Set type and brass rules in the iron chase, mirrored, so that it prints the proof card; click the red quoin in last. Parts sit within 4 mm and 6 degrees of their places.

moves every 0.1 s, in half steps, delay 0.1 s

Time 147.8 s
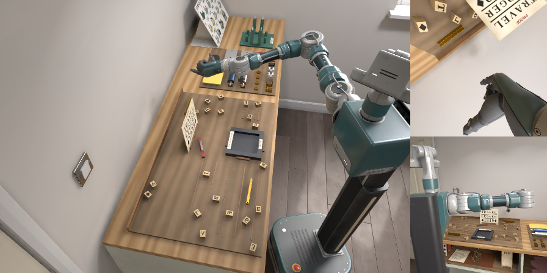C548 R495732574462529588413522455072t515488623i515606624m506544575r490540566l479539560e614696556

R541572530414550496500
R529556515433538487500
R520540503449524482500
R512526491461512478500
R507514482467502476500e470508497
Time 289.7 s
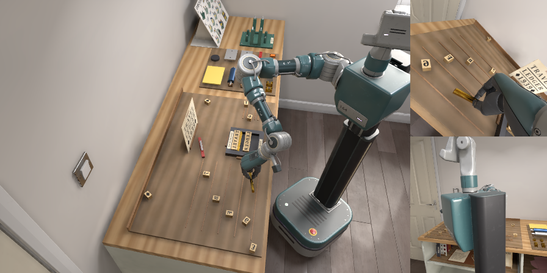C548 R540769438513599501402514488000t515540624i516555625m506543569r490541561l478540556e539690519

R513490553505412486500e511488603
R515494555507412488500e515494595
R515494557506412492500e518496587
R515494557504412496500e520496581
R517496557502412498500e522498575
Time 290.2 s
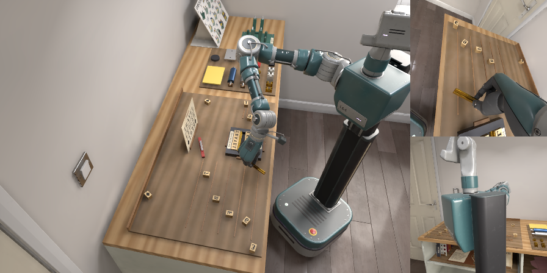C548 R543768453516597519440525424000t515540624i516555625m506543569r490541561l478540556e543687543

R517496557500410500500e525504571
R517496559498410500500e525508563
R517498561494410500500e527512561
R517498561492412500500
R515500561490412498500
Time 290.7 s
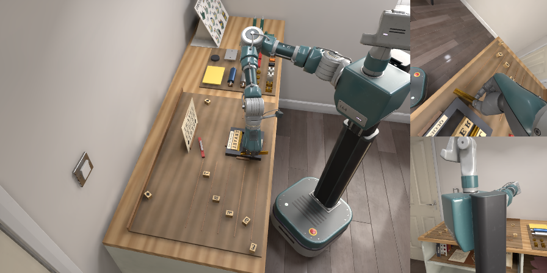C548 R547767468498597523511523403000t515540624i516555625m506543569r490541561l478540556e549690559

R515500561488412495500
R515502563486412491500
R513504561485412487500
R511506557487416485500e504508504
R510510551489426483500
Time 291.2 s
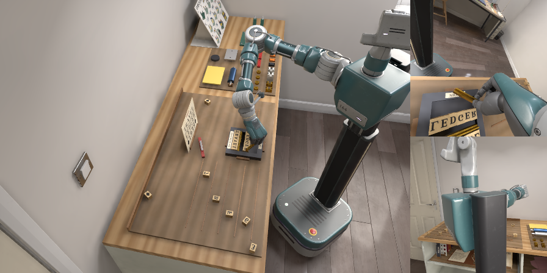C548 R550768485494600505581508442000t515540624i516555625m506543569r490541561l478540556e554694567

R508516536493446488500
R505522522496466492500
R504516510500484496500
hold
hold
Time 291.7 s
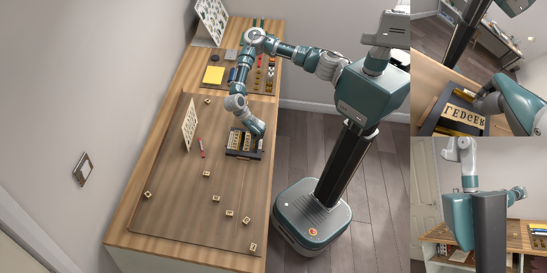C548 R551772490500600500594500467000t515540624i516555625m506543569r490541561l478540556e553696565

hold
hold
R498504496496494494500
R492508496491490488500
R494510500484492491500
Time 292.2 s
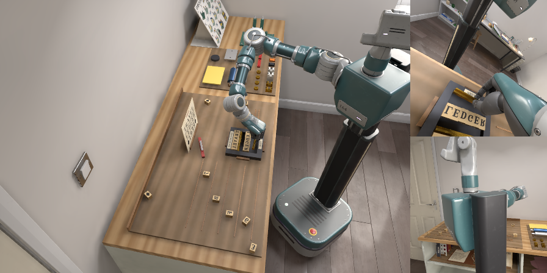C548 R550773490503600499595496469000t515540624i516555625m506543569r490541561l478540556e552697564

R500508504482496499500
R506512506484500503500
R506518504490500504500
R504514504
R504506504500500500500
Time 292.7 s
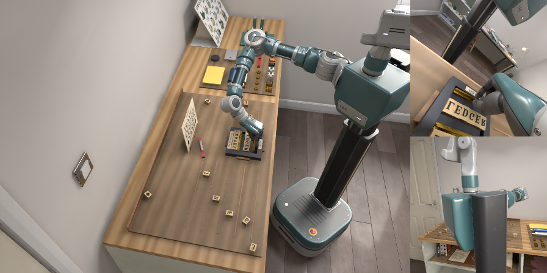C548 R550777490505599487596492472000t515540624i516555625m506543569r490541561l478540556e554699567

R504504502504500498500
R504506500510500498500
R502510496514500499500
R500512494514500499500
R502510494508500498500
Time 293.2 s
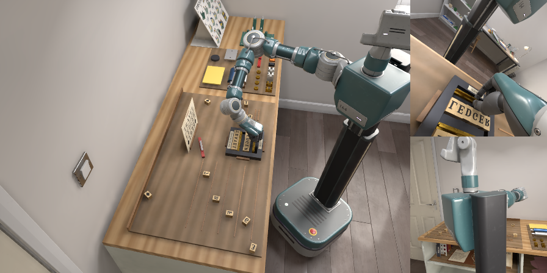C548 R550779490506600495596493472000t515540624i516555625m506543569r490541561l478540556e551699563

R502506498504500498500
hold
hold
R502498498
hold
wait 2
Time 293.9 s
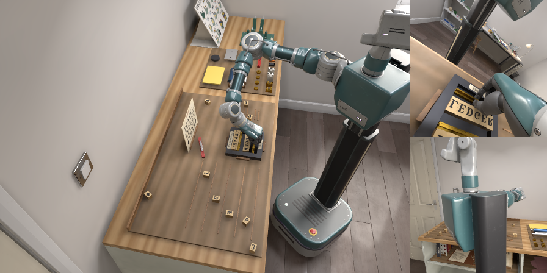C548 R550780490507600496596492472000t515540624i516555625m506543569r490541561l478540556e551699562

R504498500t500502499i500498499
R506496498t500499500i500499500
R504488498i500501500
R504480498500496500500e498488498
R504480500502478502500t500499500i500502500
R506486498502456502500t500496500i499504500m500500501r500500501l500500501
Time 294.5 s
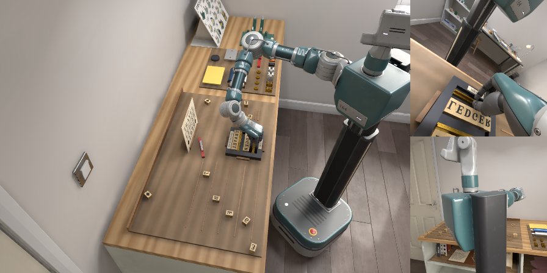C548 R550777490507600497597493477000t515539624i516555625m506543569r490541561l478540556e550698561

R506494498502432504500t500490500i499510500m500500502r500500502l500500502
R506496498500418504500i499508500m500499503e469494436
R508496498500410504500m500499503r500500502
R508496498500408504500m500500502r500500502l501500501
R510498498500408504500m500501502r500500502e481490439
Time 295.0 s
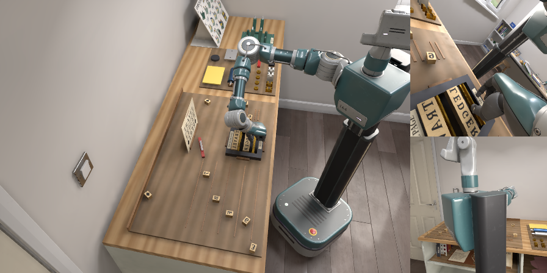C548 R551776490504600501589496546009t515529624i515564625m506543573r490541564l478540558e543697546

R508500498498410504500e485488447
R508500498498412504500r500499501l500499501e488486455
R508500500498416502500
R506500500498430502500
R506502500498448502500
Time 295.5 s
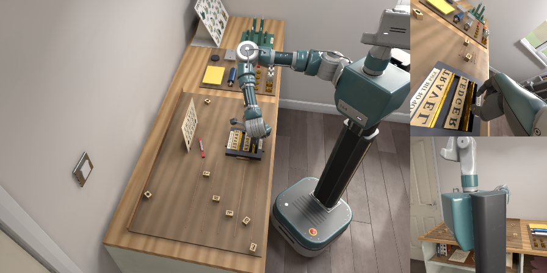C548 R552777490500600500529500596010t515529624i515565625m506544574r490540566l478539559e540694536

R504500500500472502500l501500501
R504500498500490500500
hold
hold
hold
R502500498
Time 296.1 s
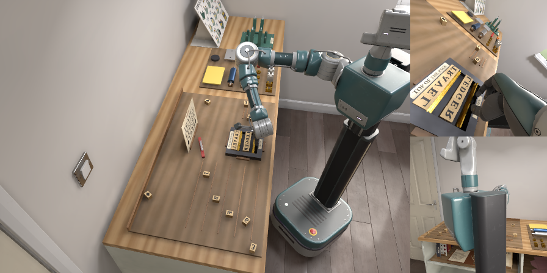C548 R553777490500600500521500598010t515529624i515565625m506544574r490540566l479539560e540694534

R504504496498500500500
R504516496
R504524498
R502526500
R502520498
R502510498
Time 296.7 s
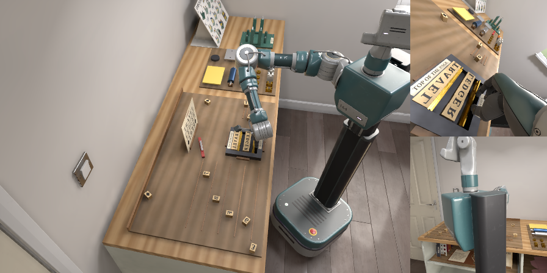C548 R553782489501600499521500598010t515529624i515565625m506544574r490540566l479539560e540697533

R500502500500500502500
R498498502504500510500
R496498502505500522500e497492484
R494500500507500530500
R490500502506500532500
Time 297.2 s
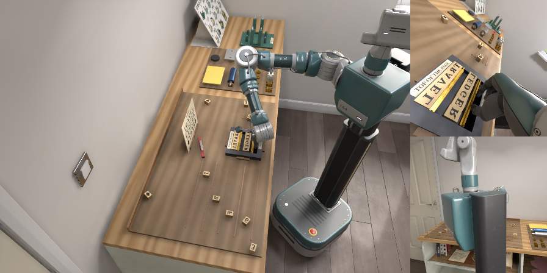C548 R551782489488599502521500598010t515529624i515565625m506544574r490540566l479539560e539696530

R482500505505500522500
R474500507503500512500
R480500505t501500500
R490500502
R498498500
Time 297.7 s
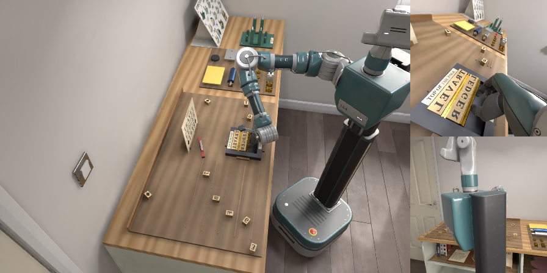C548 R546783491477597505521500598010t514529624i515565625m506544574r490540566l479539560e539696529

hold
R504498498
R508498498
hold
hold
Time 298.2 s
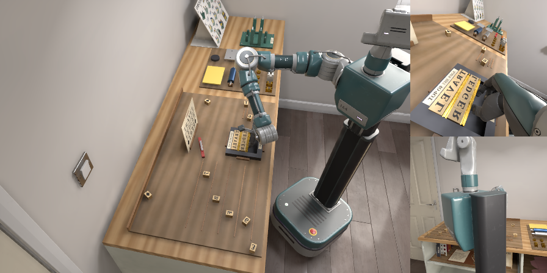C548 R546783490477597505521500598010t515529624i515565625m506544574r490540566l479539560e539696529

hold
R504472498
R504446498
R502438500
R504448500
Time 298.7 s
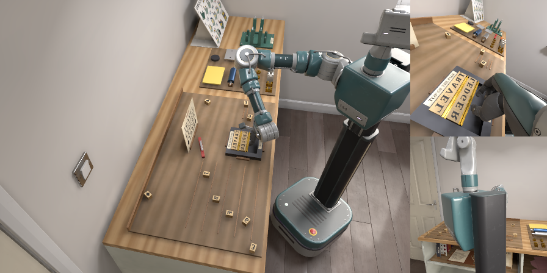C548 R546774490477597505521500598010t515529624i515565625m506544574r490540566l479539560e540692531

R502470500
R502488498
hold
hold
B501502498
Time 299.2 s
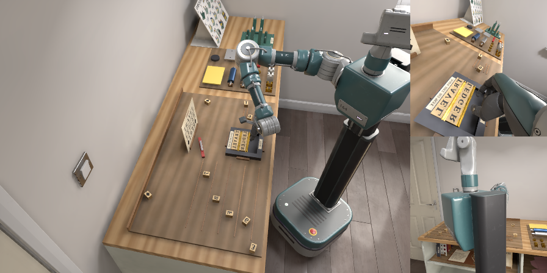C548 R546770490477597505521500598010t515529624i515565625m506544574r490540566l479539560e540690532

B505507494
B511516488
B518525481
R502500494500500500500 B523533475
B529539469
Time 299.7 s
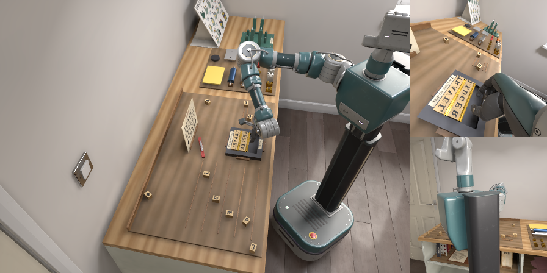C548 R546770485477597506525500597010t515529624i515565625m506544574r490540566l479539560e542690526

B533545464
B537550460
B540554457
B542556455
B543557454
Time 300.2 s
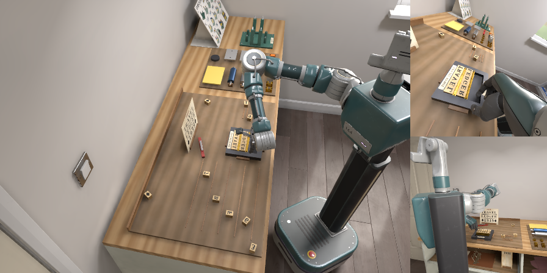C548 R543771467478597509541500591010t515529624i515565625m506544574r490540566l479539560e545690511

B543557454
B543557454
B541555456
B538551459
B535547463
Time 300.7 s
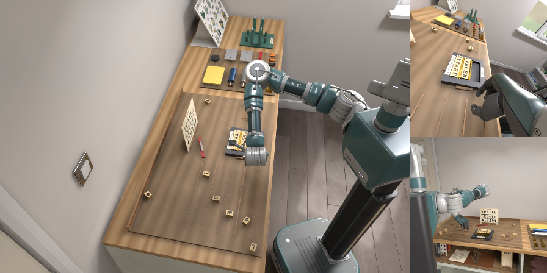C548 R538771452480597512553500585010t515529624i515565625m506544574r490540566l479539560e547690494

B531541466
B526535471
B520528478
R504498500 B514520485
B507511491
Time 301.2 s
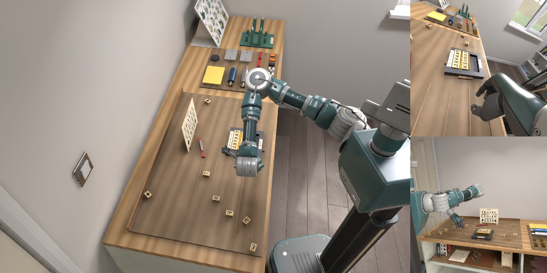C548 R533770442481597514561500579010t515529624i515565625m506544574r490540566l479539560e546690484

hold
hold
hold
hold
hold
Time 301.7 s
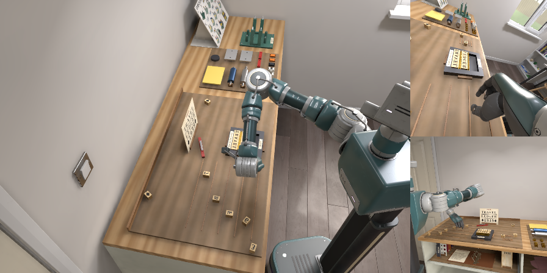C548 R534770443481597514562500579010t515529624i515565625m506544574r490540566l479539560e546690483

hold
hold
hold
R488494495496512500500t500495500i500504500
R472490493490526502500
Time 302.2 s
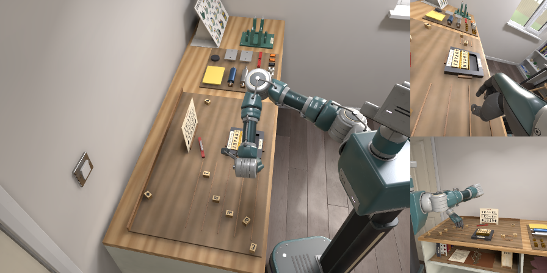C548 R532770442482597514566502575014t515527624i515567625m506544574r490540566l479539560e546690483

R450490490484544503500
R436492489480558505500t500499500
R427494486478566507500
R425494484478570509500e502504502
R425496484478570509500
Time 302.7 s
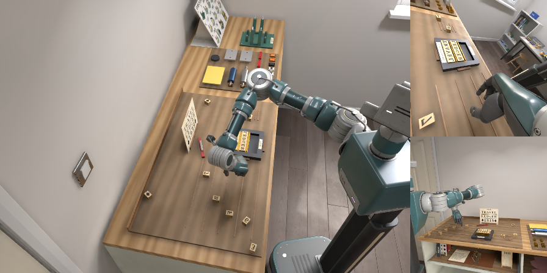C548 R514768439482598505595516529017t515524624i515569625m506544574r490540566l479539560e547691485

R425496484479572511500
R427498484483572511500
R427498484485574513500e496512496
R427500482485574513500e494510494
R425500482485574513500e492512492
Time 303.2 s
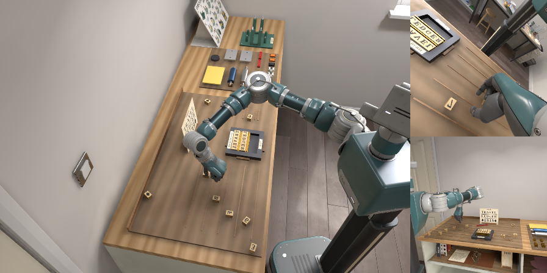C548 R494768435475597504589524462017t515524624i515569625m506544574r490540566l479539560e546694483

R425502482485572513500e492514492
R425502482487572513500e496514492
R427502482487574513500e496512494
R425502480487574513500e491512488
R425504480487572515500e491510488
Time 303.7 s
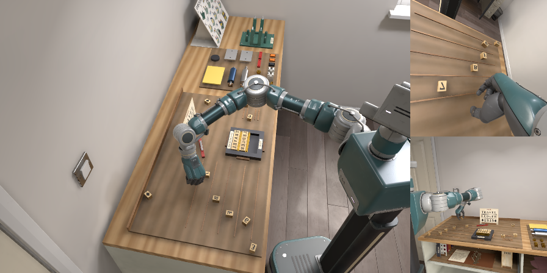C548 R473769432470595511544524414017t515524624i515569625m506544574r490540566l479539560e544697481

R425504478489572516500
R427506480489570516500
R427506480489570518500
R427508478489570519500e485502475
R427508478491568522500e480492465
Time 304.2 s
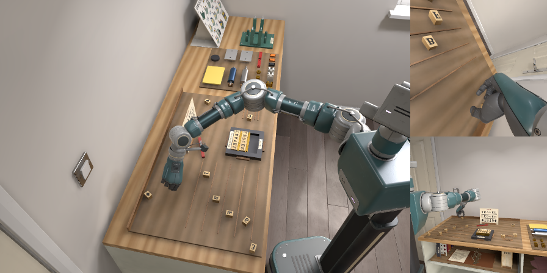C548 R455770428469593521487517402017t515524624i515569625m506544574r490540566l479539560e542698476

R427510478493566522500e472490451
R427514480493564522500e469488438
R433518481495560524500e467492428
R439516481497552524500
R457520482499538518500
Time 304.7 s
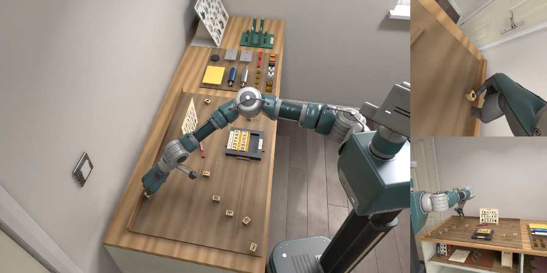C548 R436774425467588533435504424017t515524624i515569625m506544574r490540566l479539560e535695461

R473520487499524512500
R490516492502512508500e499538486
hold
hold
R504496498
